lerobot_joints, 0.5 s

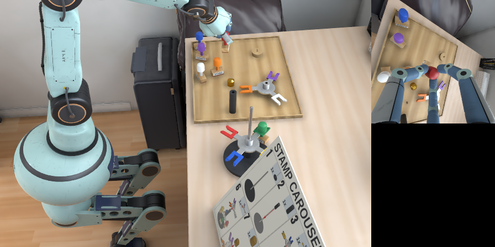R joints -6 -7 109 34 39 0, 501 143 899, 42 42 -80, 89 -35 28, 22, tips 0 -19 146, 16 9 146, -17 10 146. Torso joints 10. Base. Camera 252 -887 1644, 6 67 -74, 98 -17 -7
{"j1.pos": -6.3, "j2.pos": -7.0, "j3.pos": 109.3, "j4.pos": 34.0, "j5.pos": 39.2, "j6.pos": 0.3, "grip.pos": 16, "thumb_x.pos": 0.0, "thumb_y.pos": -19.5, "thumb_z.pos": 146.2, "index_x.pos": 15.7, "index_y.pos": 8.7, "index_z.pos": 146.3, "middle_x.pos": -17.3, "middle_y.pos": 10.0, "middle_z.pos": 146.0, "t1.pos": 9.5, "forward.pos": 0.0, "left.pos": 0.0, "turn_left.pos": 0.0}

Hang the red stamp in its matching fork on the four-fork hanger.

{"j1.pos": 12.6, "j2.pos": -11.3, "j3.pos": 108.7, "j4.pos": 40.4, "j5.pos": 51.8, "j6.pos": -11.1, "grip.pos": 5, "thumb_x.pos": 0.0, "thumb_y.pos": -10.5, "thumb_z.pos": 142.2, "index_x.pos": 7.2, "index_y.pos": 2.9, "index_z.pos": 141.8, "middle_x.pos": -8.0, "middle_y.pos": 4.6, "middle_z.pos": 141.6, "t1.pos": 9.5, "forward.pos": 0.1, "left.pos": 0.0, "turn_left.pos": 0.0}
